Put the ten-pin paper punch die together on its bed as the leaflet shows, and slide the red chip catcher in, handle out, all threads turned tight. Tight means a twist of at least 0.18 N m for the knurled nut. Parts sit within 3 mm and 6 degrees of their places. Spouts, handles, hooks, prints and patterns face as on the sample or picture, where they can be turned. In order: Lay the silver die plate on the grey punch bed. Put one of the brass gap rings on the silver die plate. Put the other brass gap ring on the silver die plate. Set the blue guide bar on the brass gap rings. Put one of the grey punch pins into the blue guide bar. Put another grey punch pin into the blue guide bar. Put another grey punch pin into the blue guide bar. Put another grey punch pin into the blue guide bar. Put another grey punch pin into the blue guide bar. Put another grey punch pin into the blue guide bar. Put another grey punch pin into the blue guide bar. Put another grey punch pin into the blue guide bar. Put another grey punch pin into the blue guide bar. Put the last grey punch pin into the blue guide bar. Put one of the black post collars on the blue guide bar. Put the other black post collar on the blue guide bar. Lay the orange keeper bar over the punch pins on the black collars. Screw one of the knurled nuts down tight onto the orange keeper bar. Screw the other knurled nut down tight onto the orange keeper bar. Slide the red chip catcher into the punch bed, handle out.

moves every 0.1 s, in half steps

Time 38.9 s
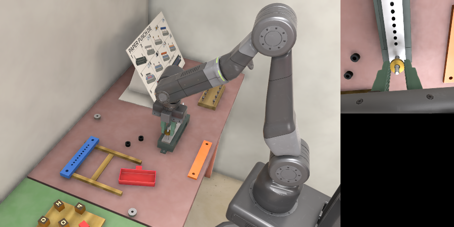C540 R510710469500600500593500464023e566587435

R502510501
R502510501
R503510499
R503510499
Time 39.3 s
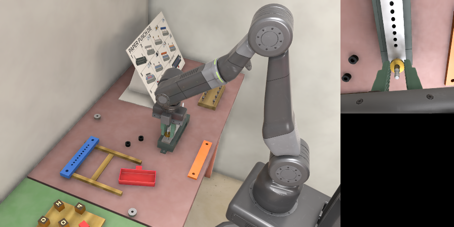C540 R510713469500600500593500464023e564587435

R503510499
R502510501
R502510501
R503510499
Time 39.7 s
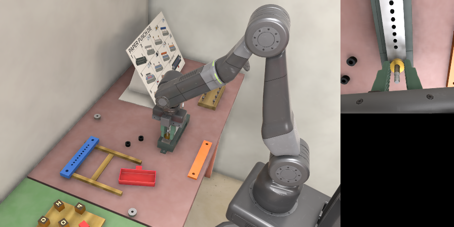C540 R510715469500600500593500464023e563588436

R503512499
R503512499
R503508499
hold
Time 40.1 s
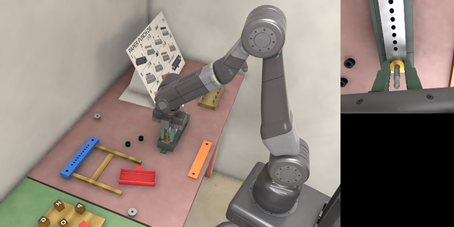C540 R510717469500600500593500464023e561589436

R503500499
hold
hold
R503500499500500500516
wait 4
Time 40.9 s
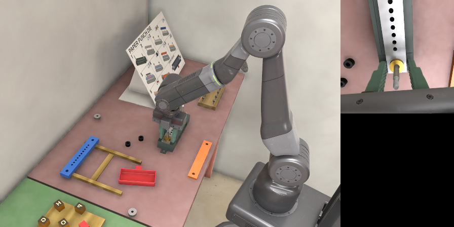C540 R510718469500600500593500464039e561589436

R500500500
R500492500
R500476500
R500454500
